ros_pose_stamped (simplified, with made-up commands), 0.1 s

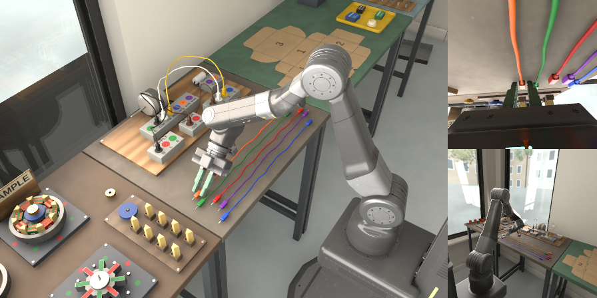R 530 244 836, 0 71 -71, -100 -1 0, 19. Base. Camera -49 845 1839, 44 -55 -71, -80 -60 -3
pose: {position: {x: 0.5295, y: 0.2442, z: 0.8357}, orientation: {x: -0.656, y: 0.651, z: 0.270, w: 0.270}}
gripper: {position: 0.0189}
base: {forward: 0.0000, left: 0.0000, turn_left: 0.000}

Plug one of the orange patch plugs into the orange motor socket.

pose: {position: {x: 0.5292, y: 0.2435, z: 0.8362}, orientation: {x: -0.656, y: 0.651, z: 0.270, w: 0.271}}
gripper: {position: 0.0000}
